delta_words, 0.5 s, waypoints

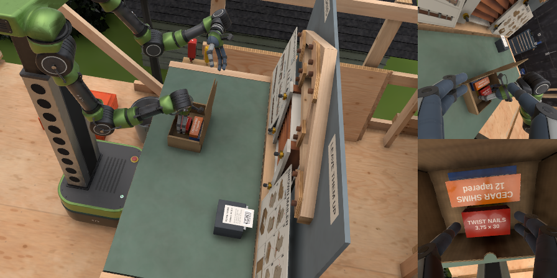R -22 1400 1139, 0 100 0, -22 0 -98, 93, tips 0 -56 146, 12 54 147, -12 55 147. L 112 1192 1297, 9 57 -82, -54 -66 -52, 69, tips 0 44 146, 12 -43 146, -12 -42 146. Base. Camera 1472, 5 80 60, 100 -6 0

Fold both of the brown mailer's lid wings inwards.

R left 7 up 126 near 51 tipaway 15 ccw 4 tipright 8 close 21t500508500i500493500m500491500 L right 6 down 1 near 17 tipaway 2 cw 4 tipright 2 open 1t500500500i500499500m500500500 B500500500
